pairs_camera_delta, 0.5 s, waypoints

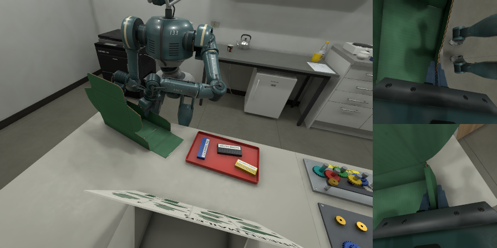R -396 -41 898, -32 93 16, -84 -36 41, 13. L -206 -53 900, -29 62 73, 54 -52 66, 3. Base. Camera 1387, 6 -77 -63

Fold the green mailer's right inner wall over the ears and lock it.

R: position x=-3 y=-1 z=-1 rotation rx=-0.9 ry=-0.9 rz=+1.3 grip=-2 | L: position x=+1 y=+3 z=+2 rotation rx=+0.7 ry=+0.1 rz=-0.6 grip=-3 | base forward=+0 left=+0 turn_left=+0.0
